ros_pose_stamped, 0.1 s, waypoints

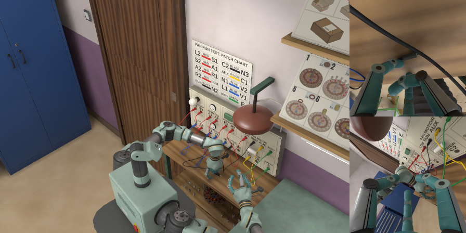R 490 -98 234, 53 84 14, 7 12 -99, 40, tips 0 -28 146, 24 14 147, -24 14 147. L 529 125 15, -1 5 -100, 41 -91 -5, 31, tips 0 -28 101, 16 -9 146, -23 -9 147. Base. Camera -363 -879 1551, 43 65 -63, 80 -59 -7
right_pose: {position: {x: 0.4899, y: -0.0981, z: 0.2343}, orientation: {x: -0.630, y: 0.182, z: -0.207, w: 0.726}}
right_gripper: {position: 0.0401}
right_thumb: {thumb_x: 0.0000, thumb_y: -0.0285, thumb_z: 0.1463}
right_index: {index_x: 0.0239, index_y: 0.0138, index_z: 0.1466}
right_middle: {middle_x: -0.0244, middle_y: 0.0141, middle_z: 0.1465}
left_pose: {position: {x: 0.5291, y: 0.1248, z: 0.0150}, orientation: {x: -0.978, y: -0.208, z: 0.001, w: 0.026}}
left_gripper: {position: 0.0313}
left_thumb: {thumb_x: 0.0000, thumb_y: -0.0276, thumb_z: 0.1006}
left_index: {index_x: 0.0160, index_y: -0.0093, index_z: 0.1463}
left_middle: {middle_x: -0.0231, middle_y: -0.0092, middle_z: 0.1472}
base: {forward: 0.0000, left: 0.0000, turn_left: 0.000}

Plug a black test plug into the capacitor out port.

right_pose: {position: {x: 0.4905, y: -0.0978, z: 0.2340}, orientation: {x: -0.631, y: 0.180, z: -0.206, w: 0.726}}
right_gripper: {position: 0.0404}
right_index: {index_x: 0.0238, index_y: 0.0137, index_z: 0.1466}
right_middle: {middle_x: -0.0243, middle_y: 0.0140, middle_z: 0.1466}
left_pose: {position: {x: 0.5267, y: 0.1252, z: 0.0109}, orientation: {x: -0.977, y: -0.209, z: 0.002, w: 0.026}}
left_gripper: {position: 0.0281}
left_thumb: {thumb_x: 0.0000, thumb_y: -0.0283, thumb_z: 0.1025}
left_index: {index_x: 0.0166, index_y: -0.0092, index_z: 0.1464}
left_middle: {middle_x: -0.0082, middle_y: -0.0156, middle_z: 0.1480}
base: {forward: 0.0000, left: -0.0002, turn_left: -0.001}
